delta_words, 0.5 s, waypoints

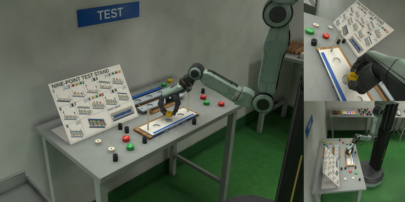R 94 795 1552, 0 100 0, -95 0 32, 28, tips 20 33 148, 31 80 150, 8 80 150, -14 51 67. Base. Camera 863, 0 43 90, 100 0 0

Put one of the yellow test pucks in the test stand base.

R left 1 down 15 near 7 tipaway 0 close 14t501508498i499494499m500493498r500499500 B500500499
